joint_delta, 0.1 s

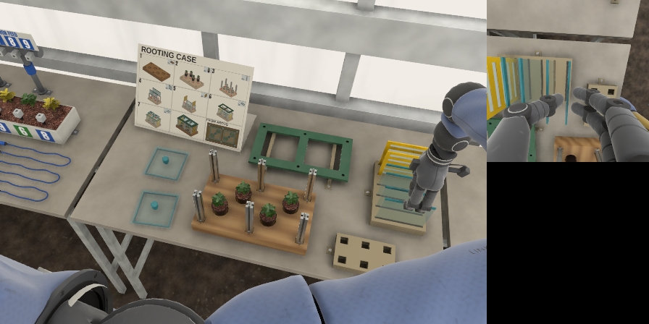R joints 100 63 -123 88 -65 5 -67, 733 -621 172, 0 0 -100, -100 -2 0, 14, tips 0 -19 177, 15 18 178, -15 17 178. Torso joints 915. Base. Camera 31 -343 1111, 59 17 -79, 27 -96 -1

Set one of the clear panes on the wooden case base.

R474497511491513493494496t500504500i500497500m500496500 B500500500
